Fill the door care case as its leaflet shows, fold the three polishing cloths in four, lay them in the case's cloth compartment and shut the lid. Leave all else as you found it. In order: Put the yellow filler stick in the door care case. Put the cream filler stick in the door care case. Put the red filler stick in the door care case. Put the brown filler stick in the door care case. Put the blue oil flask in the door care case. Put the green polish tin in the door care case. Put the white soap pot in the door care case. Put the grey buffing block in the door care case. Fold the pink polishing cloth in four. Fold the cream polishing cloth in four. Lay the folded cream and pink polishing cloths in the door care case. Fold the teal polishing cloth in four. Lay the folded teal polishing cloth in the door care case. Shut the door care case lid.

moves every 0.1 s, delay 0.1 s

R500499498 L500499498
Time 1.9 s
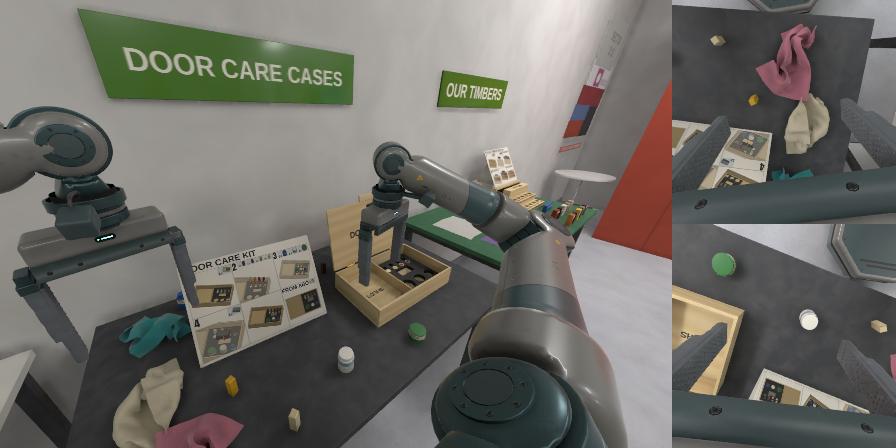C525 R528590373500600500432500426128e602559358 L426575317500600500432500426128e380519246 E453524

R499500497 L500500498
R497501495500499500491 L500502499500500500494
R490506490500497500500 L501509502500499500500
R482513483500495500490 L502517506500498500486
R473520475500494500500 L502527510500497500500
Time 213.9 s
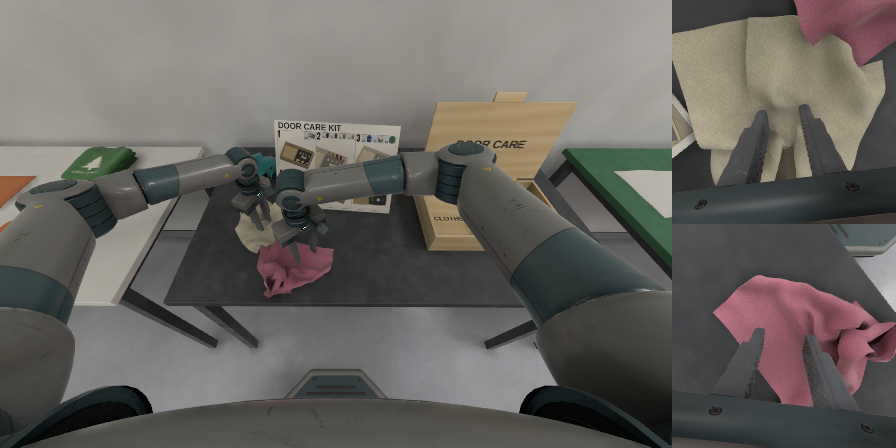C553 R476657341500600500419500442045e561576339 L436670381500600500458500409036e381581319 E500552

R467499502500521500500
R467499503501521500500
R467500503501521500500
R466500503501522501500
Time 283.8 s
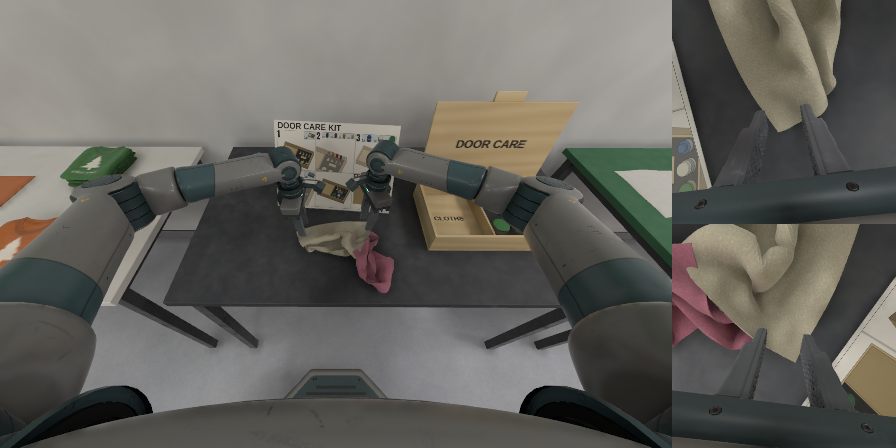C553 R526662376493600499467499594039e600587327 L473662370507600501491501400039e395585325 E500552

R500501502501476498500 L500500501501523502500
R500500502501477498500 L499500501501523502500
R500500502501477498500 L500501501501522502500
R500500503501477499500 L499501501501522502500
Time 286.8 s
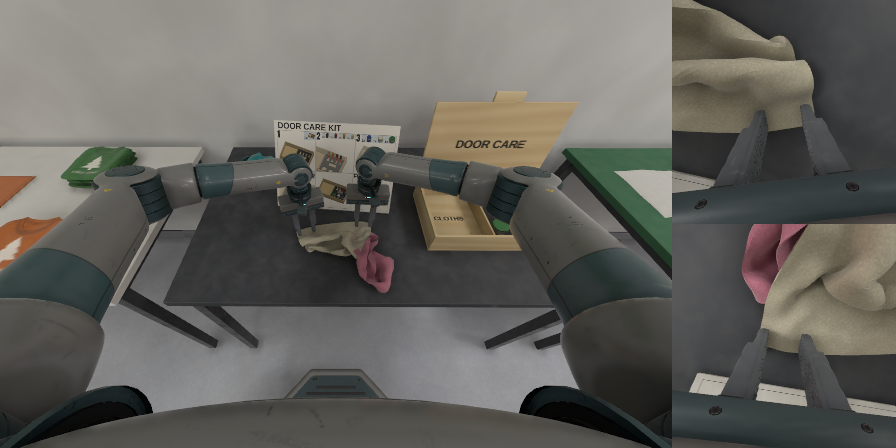C553 R524670381500600500400500504034e591584331 L474670373500600500406500467037e403583330 E500552

R498503499 L502503500500500500496
R498503499500500500495 L502502500500500500497
R498502499
R499502499500500499495 L502502500500500500495
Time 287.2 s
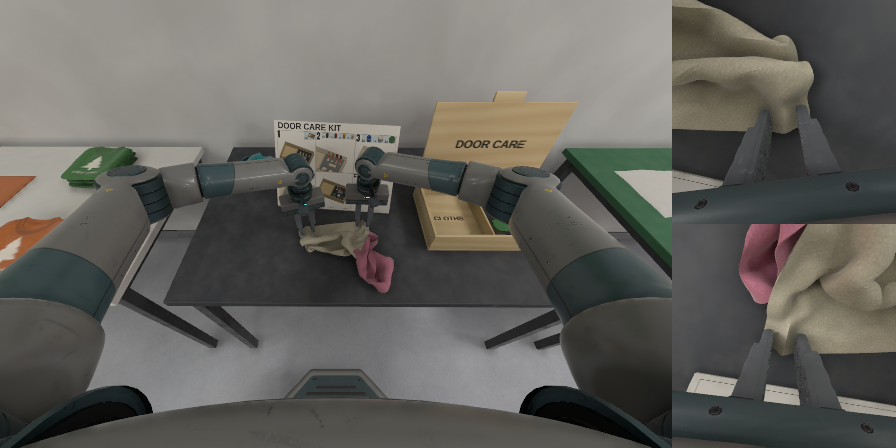C553 R523670381500600500400500504025e591584332 L475670374501600500405501467025e404583330 E500552

R498502499
R499502499500500499495 L502502499500500500496
R498502499 L502502500
R499502499500501500495 L502502500500500500495
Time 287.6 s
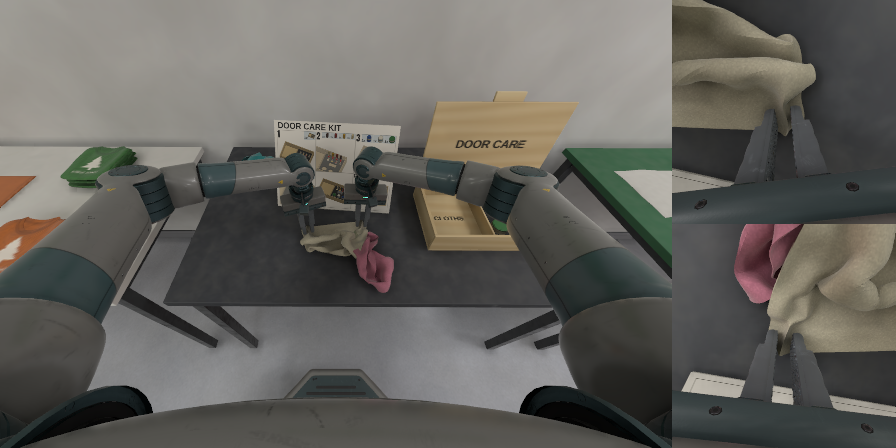C553 R522670381500600500400500504016e590584332 L476670374501600500405501468016e405583330 E500552

hold
R500503499500501500495 L501503499499500501494
R498503499500500500495 L503503500499500501494
R499503499 L501502500
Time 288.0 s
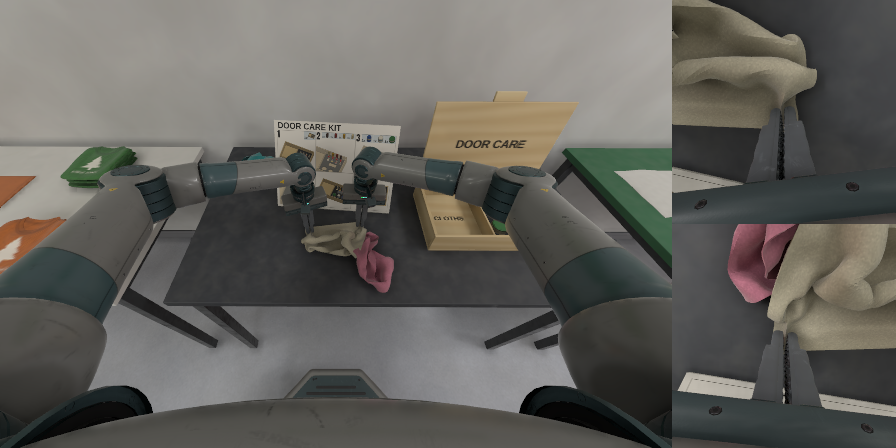C553 R521670381499600500400499504003e589584332 L477670374501600500405501468003e406583331 E500552

hold
L500503499
hold
hold
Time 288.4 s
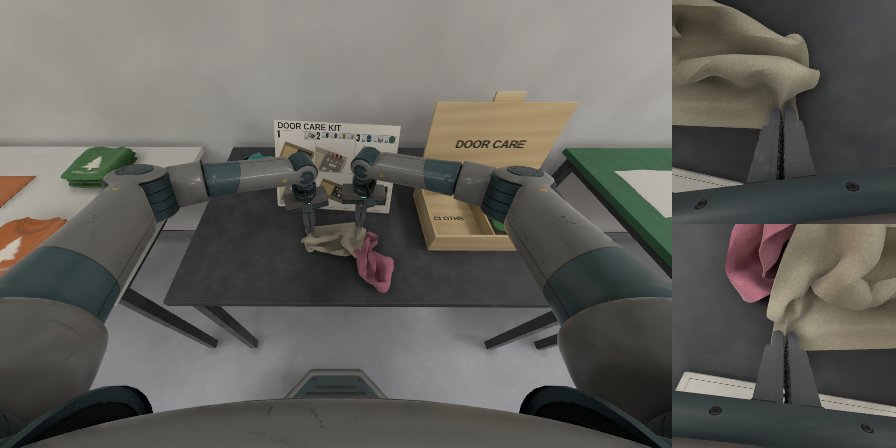C553 R521670381499600500400499504003e588584332 L478670374500600499405500468003e407583331 E500552

R501501499500499499500 L499501499501501500500
R500497499501498499500 L498498499501502500500
R498490497503495500500 L496490498503505501500
R495481496504492500500 L495481497505509501500
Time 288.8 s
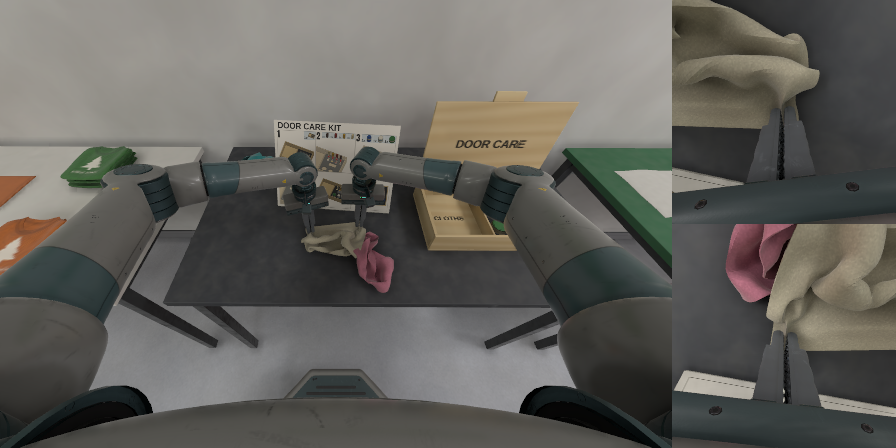C553 R520670380500600501400500502003e588584332 L477670374500600500405501469003e406583331 E500552

R493472494506489500500 L493472495507512502500
R491467491507489500500 L491467493507513502500
R487465487507492500500 L487464490507511502500
R483464484507496500500 L484463487507508502500
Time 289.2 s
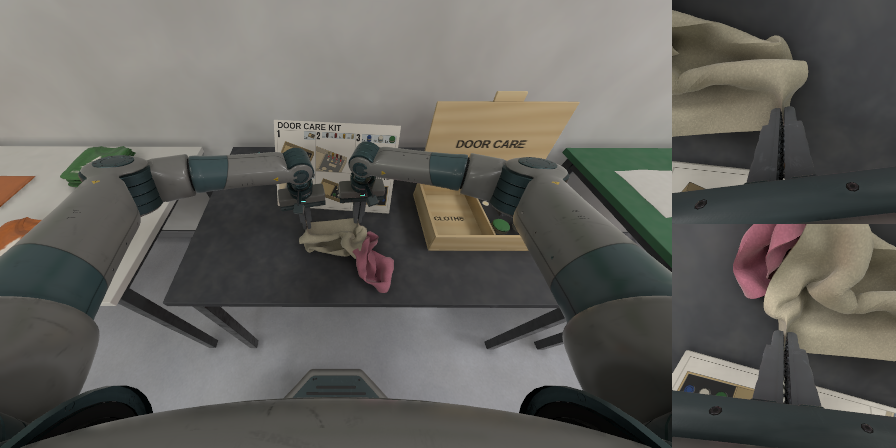C553 R518661379499600508400500491003e591580332 L475661372499600508402501482003e401578330 E500552

R480463480507499500500 L481462484507505501500
R479461478507501500500 L479462482507504501500
R478461477507502501500 L478461481507503501500
R478461477507503501500 L478461481507503501500
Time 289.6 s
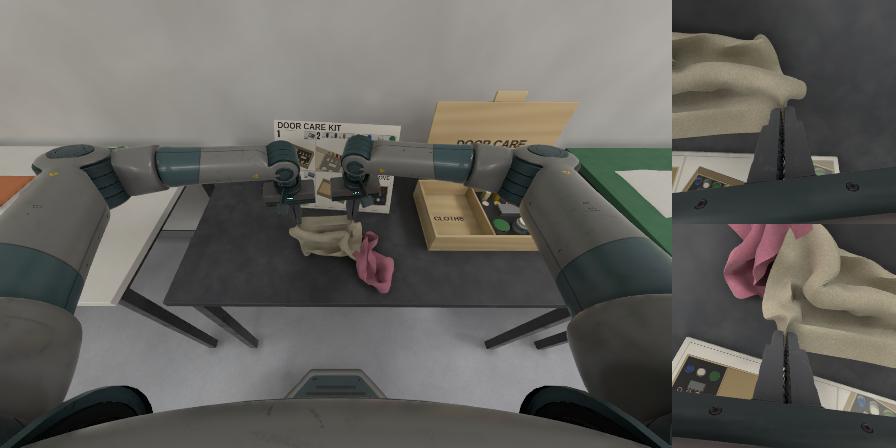C553 R511648372499599517401501489003e592574333 L468648367499599517401500489003e392570328 E500552

R478461477507503501500 L479461481507503501500
R478461477507503501500 L478461481507503501500
R478462477507503500500 L478462480507503501500
R479462476507503500500 L478462480507503501500
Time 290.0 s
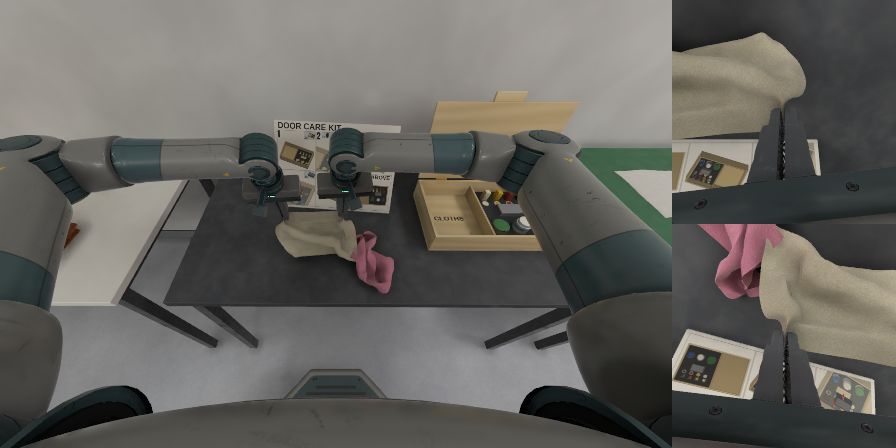C553 R504635365499597525400501493003e589568336 L461635361499597526400501492003e382563323 E500552

R479464475506503500500 L479465479506502501500
R479466475506502501500 L480466478505502501500
R479468474505502501500 L480468476504502501500
R480469473504502500500 L481469476504502501500
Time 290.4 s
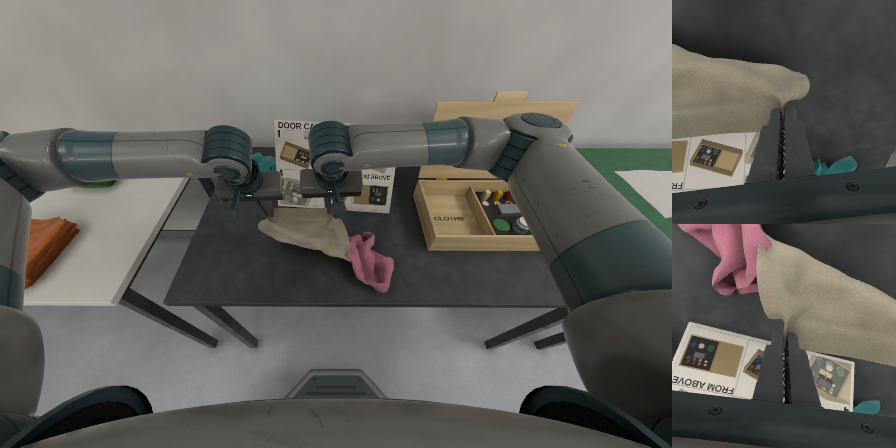C553 R496623357499595533400501496003e582562338 L454623354499594533400500495003e373557317 E500552

R481470472504502500500 L480470475504502500500
R480470472504501500500e472467506 L481470475504501500500
R480470473504501500500e472459504 L481470474503501500500
R481470473504502500500e471450502 L481470475503501501500
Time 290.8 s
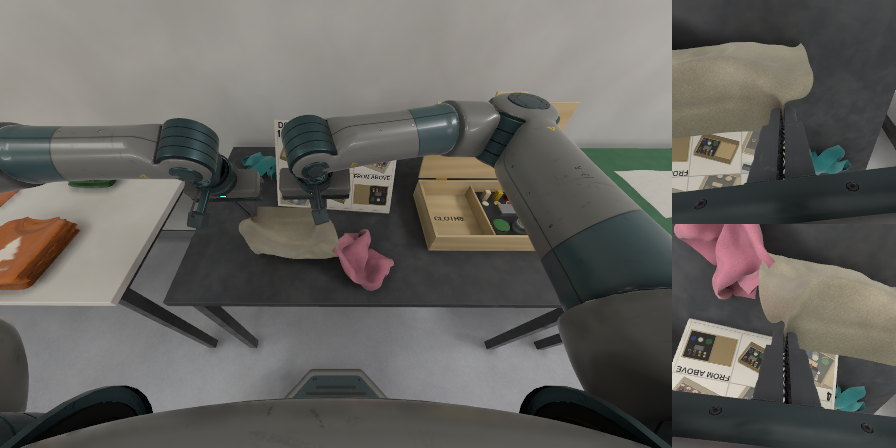C553 R489613348500593538400500498003e573555340 L447613346500592538400501497003e364551310 E500552

R483472474503502500500e471459500 L483473478503502501500
R484474476503502500500e473461498 L488480485
R490482484e483474498
Re491485498
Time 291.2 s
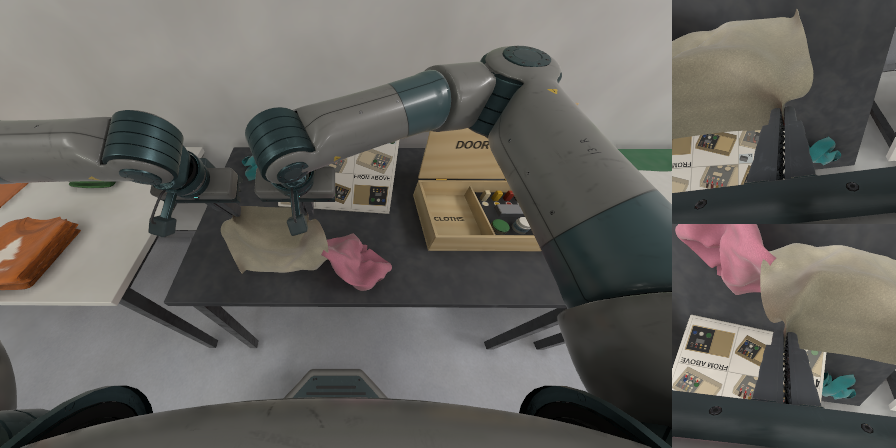C553 R483604340501591542400500500003e563540341 L441605340500591541400500499003e358547303 E500552

R500497497 L501498499
hold
hold
hold
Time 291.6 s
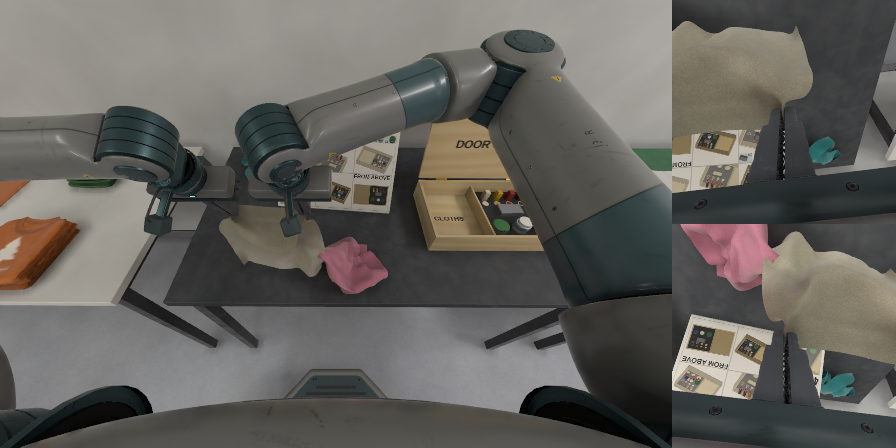C553 R482603339501591542400501501003e561536340 L441604340500591541400500499003e358546302 E500552

hold
hold
L502500498
hold
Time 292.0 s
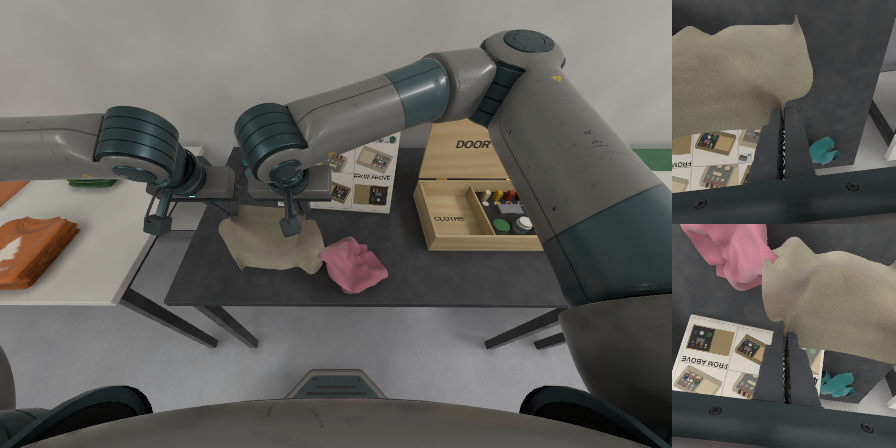C553 R482603339501591542400501501003e561536340 L441604340500591541400500499003e358546302 E500552

hold
hold
hold
hold
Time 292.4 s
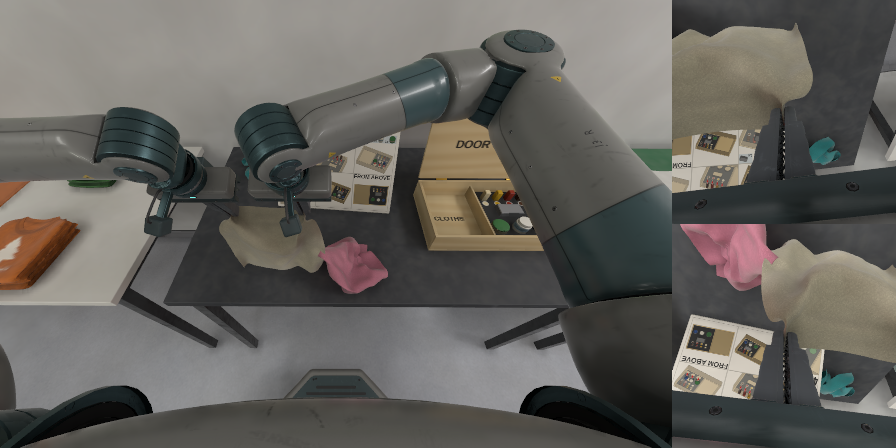C553 R482603339501591542400501501003e561536340 L441605339500591541400500499003e358546302 E500552

hold
hold
hold
hold
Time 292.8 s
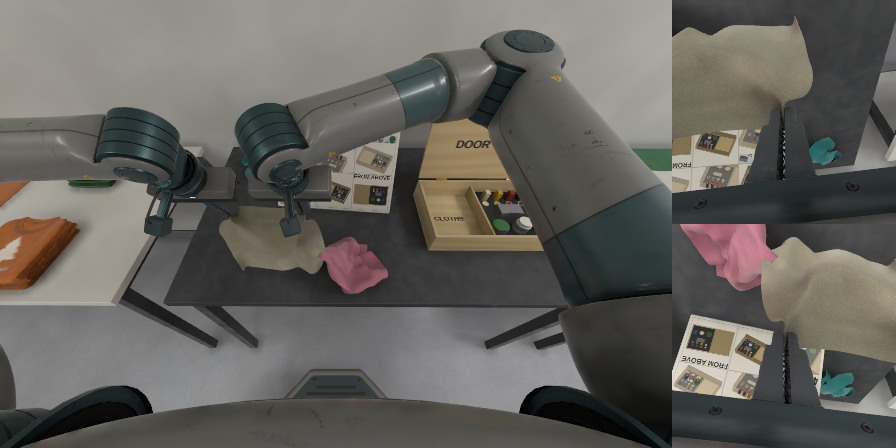C553 R482603339501591542400501501003e561536340 L441605339500591541400500499003e358546302 E500552

hold
hold
hold
hold
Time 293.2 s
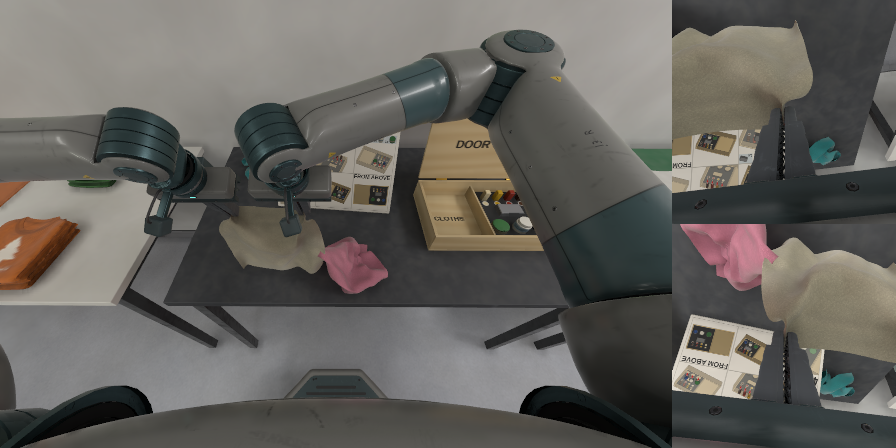C553 R482603339501591542400501501003e561536340 L441605339500591541400500499003e358546302 E500552

hold
R501500498499500500500 L501499498499500500500
R500502497497500500500 L500501497498500500500
R498507494494500500500 L498504493494500500500
R497511492490500500500 L495508490490500500500
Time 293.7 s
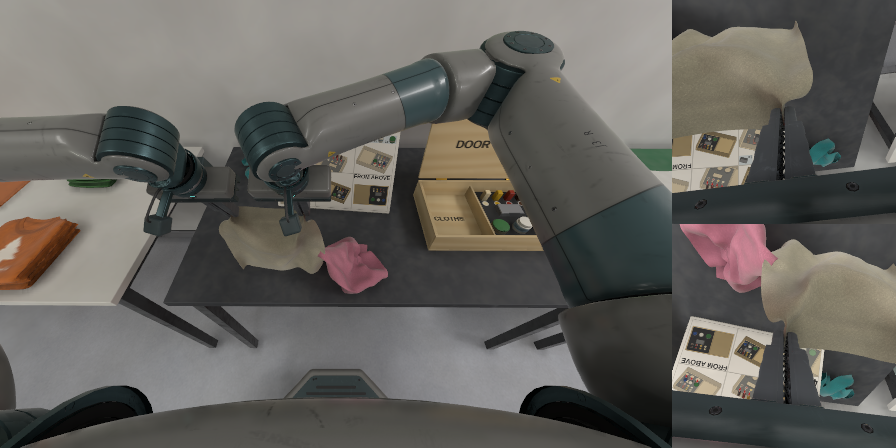C553 R482603338501592540400501500003e561536340 L441605339500592539400500499003e358546302 E500552

R496515489487499501500 L493511488487500500500
R495518489485499501500 L492513488485500500500e494501494
R494520494485499501500 L493516492486500500500
R494523502487499500500 L493519498488500500500
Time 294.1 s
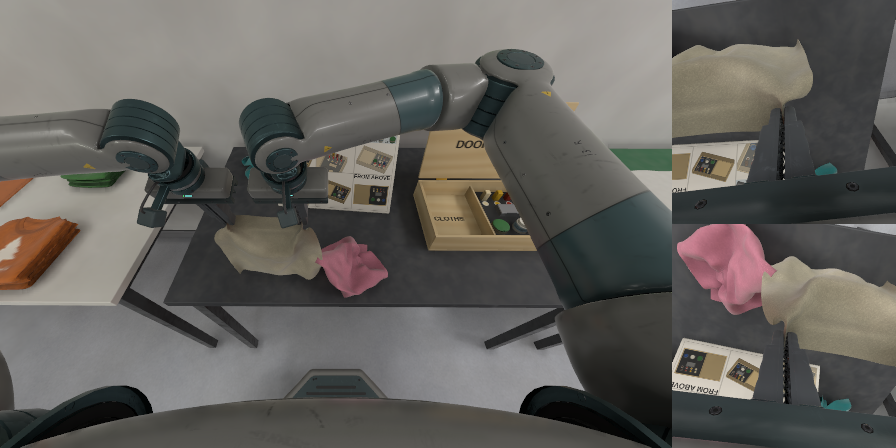C553 R480609335500597525400500500003e562541341 L438609336500597525400500499003e356547300 E500552

R494526512490498500500 L492525507491499500500
R494529520494497500500 L492528516494497500500
R493530525495497500500 L493530521495496500500
R493531527496497501500 L493531523496496500500
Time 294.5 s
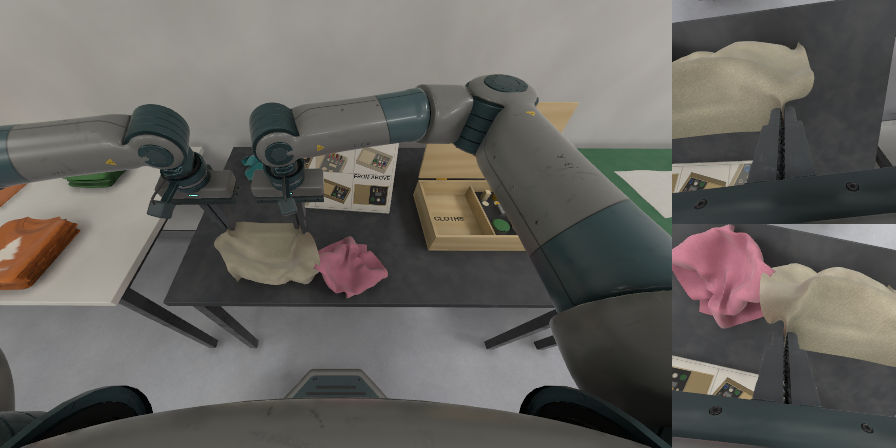C553 R478618340500599514400500497003e562549341 L435618339500599514400500497003e356550300 E500552

R493531528496496501500 L493531523496497500500
R493531528497496501500 L493531523497497500500
R493531528497496500500 L493530523497497500500
R494531528497497500500 L493531523497496500500
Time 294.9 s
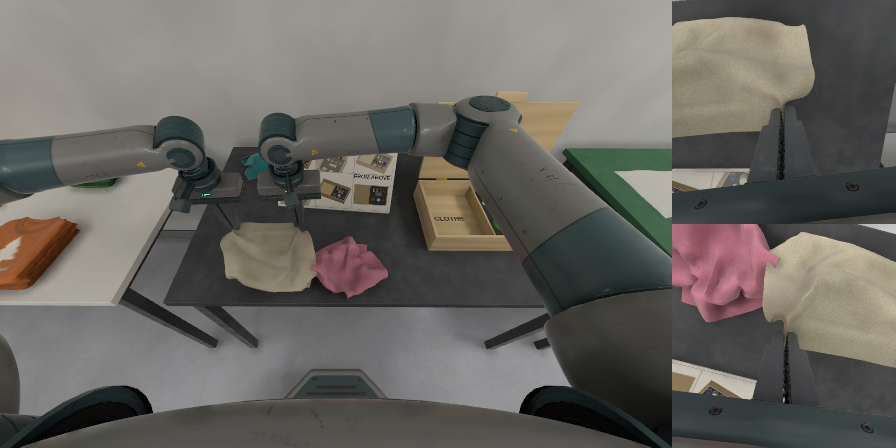C553 R475629350499600509400500493003e561557341 L433629347499600509400500493003e358555302 E500552

R494531528497497500500 L493530523497496500500e510512510
R493531528498497500500 L494531522497497500500e510512510
R494530527498497500500 L494529522498497500500
R494530527499497500500 L494530522499497500500
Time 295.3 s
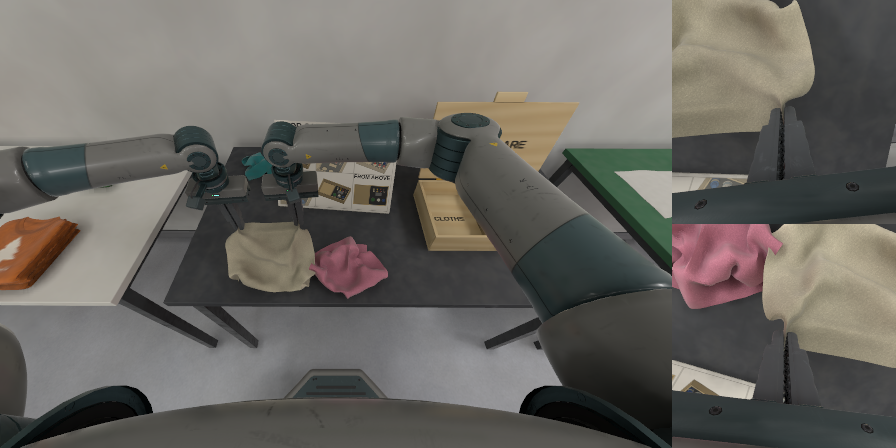C553 R472640359500600504401500489003e557563340 L430640355499600505401500489003e360560305 E500552

R494529526499497500500 L495529522499497500500
R494529526499497500500 L495529522499497500500
R494529526499497500500 L495529522499497500500
R495529526499497500500 L495528522499497500500
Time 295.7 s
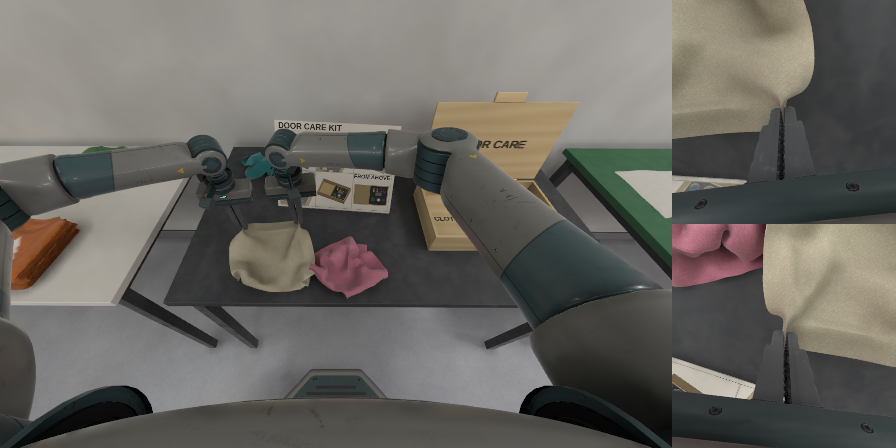C553 R470650369500600502401500486003e550569339 L428650363500600502401500486003e364565308 E500552

R494529526500497500500 L494528522499497500500
R495528526500497500500 L495528522500497500500
R495525524500497500500 L495526520500497500500
R495522522 L496522519500498500500
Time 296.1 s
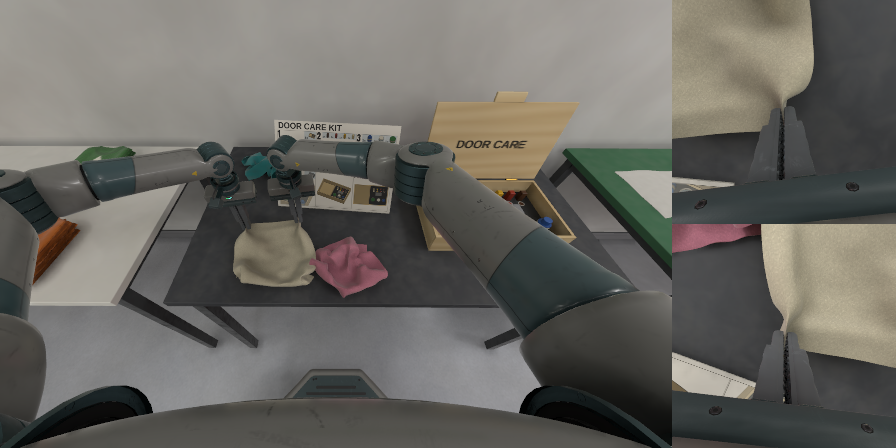C553 R468661378500600500402500482003e542575337 L426661370500600500402500482003e368570311 E500552

R496517519500498501500 L496517517500498500500
R497513517 L497513515
R497510515 L498510514
R498508513501499500500 L498508511501499500500
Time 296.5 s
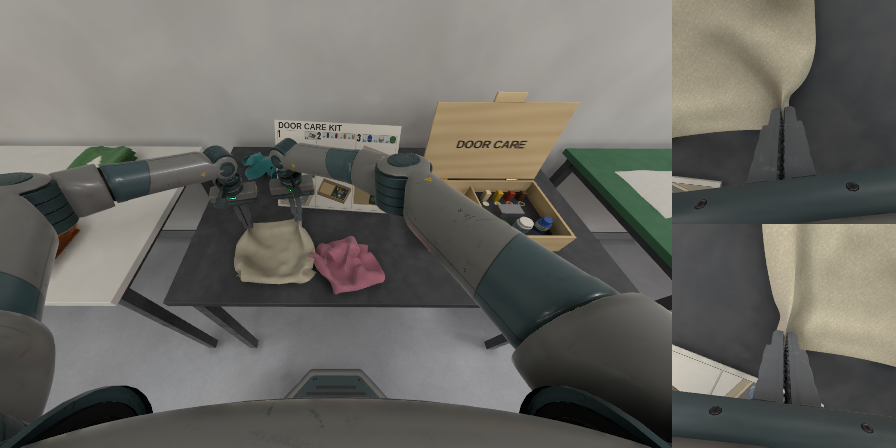C553 R466667385500600499402499480003e532579333 L425667377500600500402500480003e373573313 E500552

R499505509 L499505508
R499503504 L500503505
hold
hold
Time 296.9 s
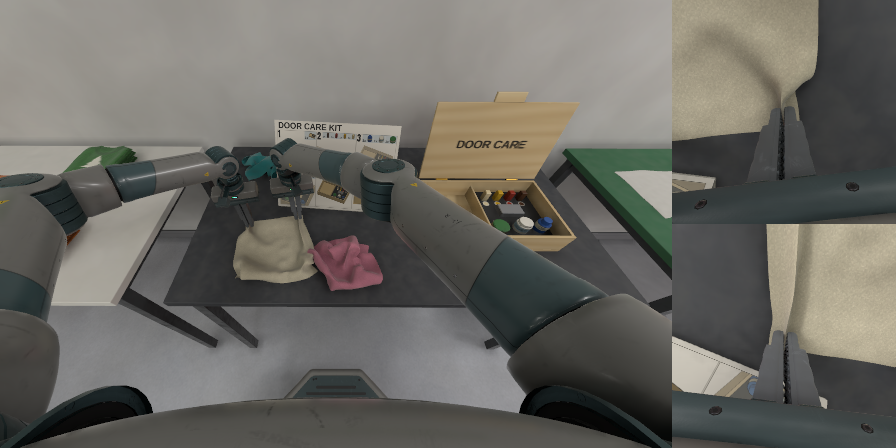C553 R465669388500600499402500479003e525580331 L424669380500600500402500479003e375575315 E500552

R502499499501500500500
hold
hold
hold
hold
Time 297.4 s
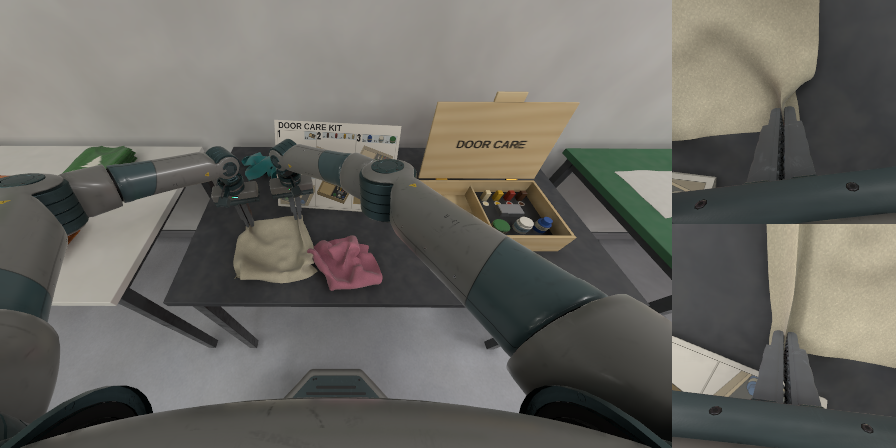C553 R465670389500600500402500479003e525580331 L424669380500600500402500479003e375575315 E500552

R502498498
R502497498
hold
R502498498
hold
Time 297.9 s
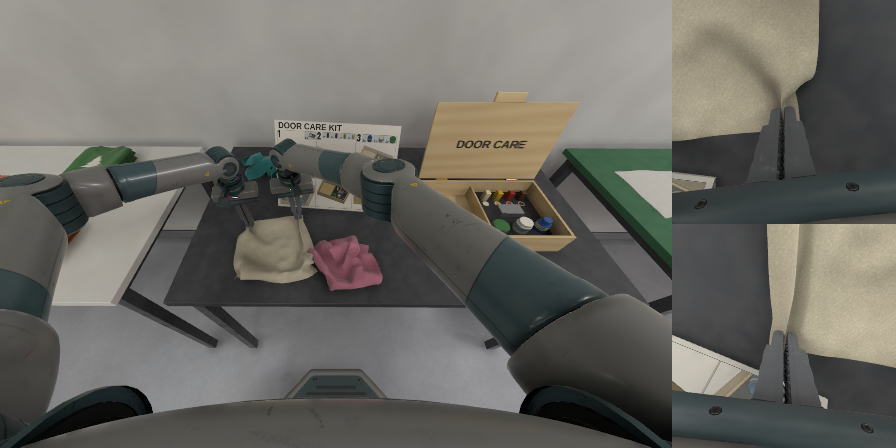C553 R466669389500600500402500479003e526580331 L424669380500600500402500479003e375575315 E500552

hold
L500499499
R502499498500500500510 L499499498500500500510
R504499498 L498499498
R506499498500500500517 L496499498500500500513
R508499499 L495499498
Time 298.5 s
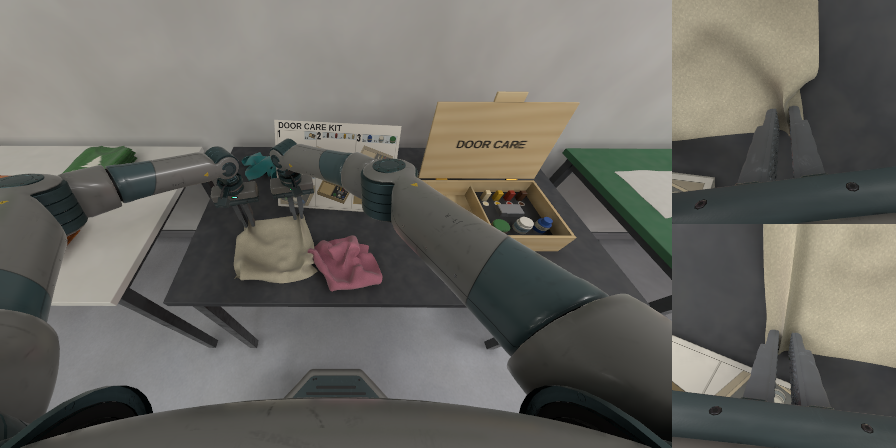C553 R466669389500600500402500479013e526580331 L424669380500600500402500479013e374575315 E500552

R509498500500500500514 L494499497500500500513
R509497500 L494497497
R509494499 L495494497
R507487496 L496487496500500501500
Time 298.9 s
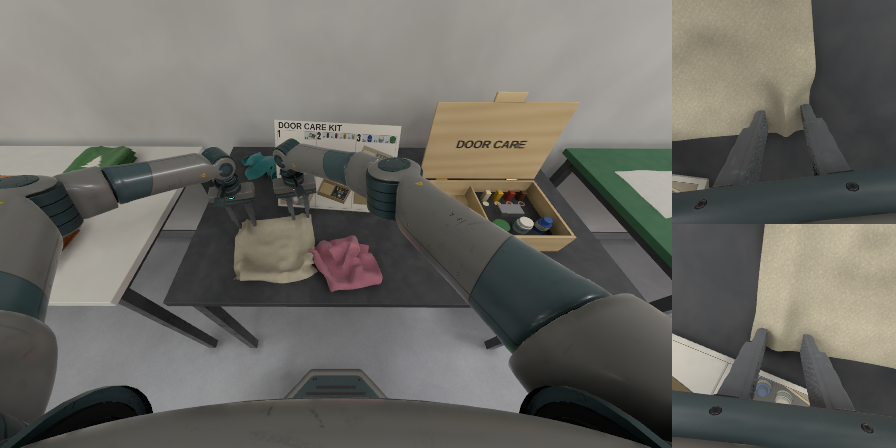C553 R468669389500600500402500479039e529580332 L421669379500600500402500479039e373575313 E500552

R507479494 L498479496
R510472492 L501473495
R515469491500501500500 L503471494500499500500
R525469488500503500500 L507474494500498500500
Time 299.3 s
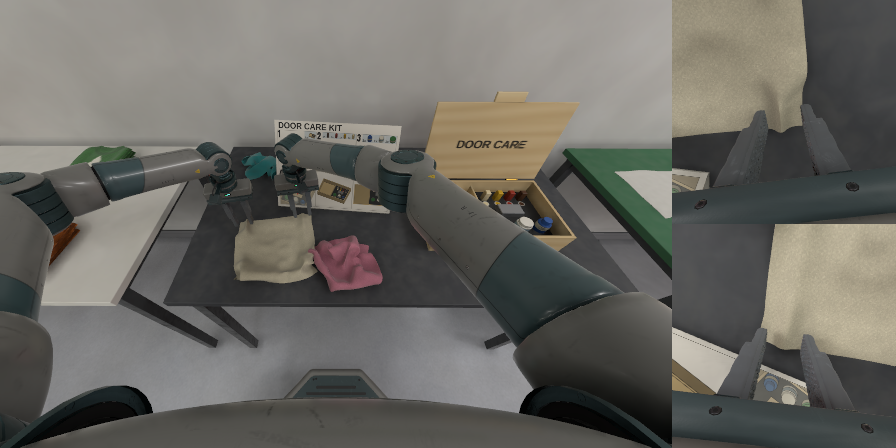C553 R470664388500600500402500479039e535577335 L420664378500600500402500479039e371572312 E500552

R536470486500505500500 L510479493499497500500e501490503
R545472484499507500500 L514483493499496500500e503492504
R550473483499508500500 L515484493500496500500e504493505
R552474482499508500500 L515485492500496500500
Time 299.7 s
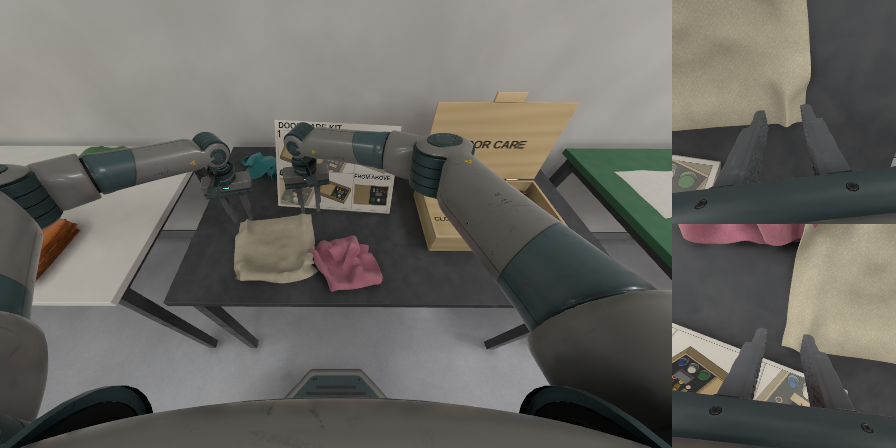C553 R481654384500600501401500484039e552571339 L423656376500600500403500476039e370568313 E500552

R552474482499508500500 L514485492500496500500
R551474482499508500500 L515485492500496500500
R551475483499508500500 L515485492500496500500
R551478484499509500500 L515485492500496500500
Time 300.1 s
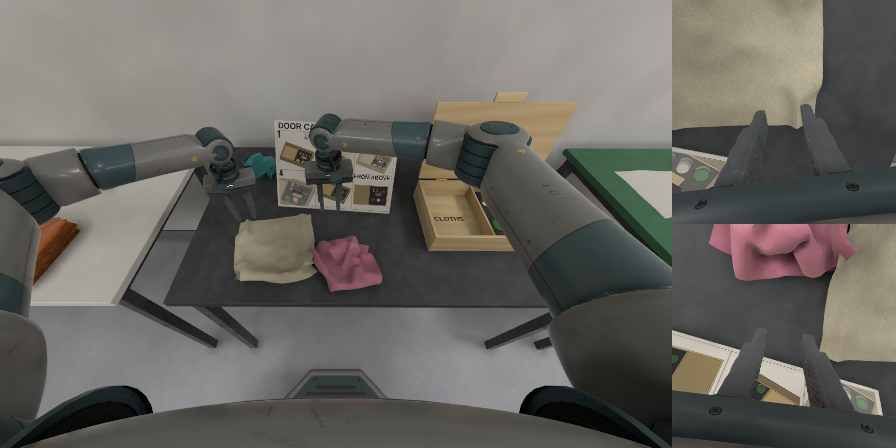C553 R497646378500600501400500494039e573566339 L427652374500600500404500472039e370566313 E500552

R551483485499510500500 L515486492500496500500
R551489486499511500500 L515486493500496500500
R550493488499512500500 L515485493500496500500
R550496489499512500500 L515485493499496500500
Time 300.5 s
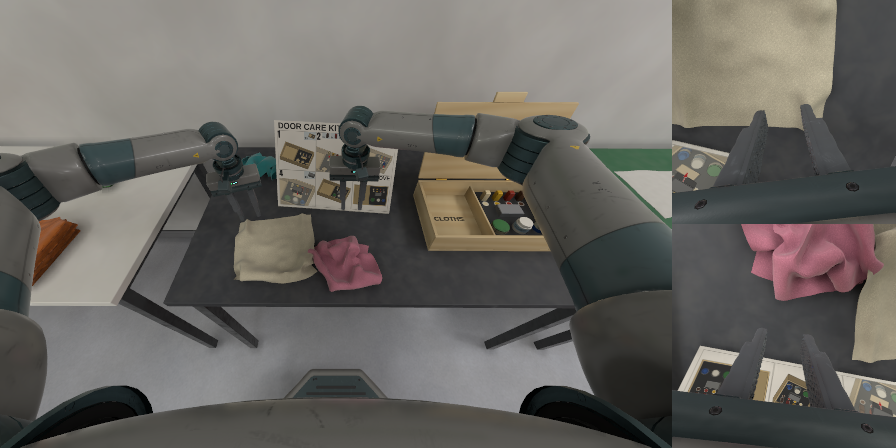C553 R514639374500600501400500505039e591562336 L432647372500600500406500467039e371565314 E500552

R549497489499513500500 L515485492500496500500
R549498489499513500500 L515486492500495500500
R548498489500513500500 L514486492500495500500
R546498490500512500500 L513486493500496500500
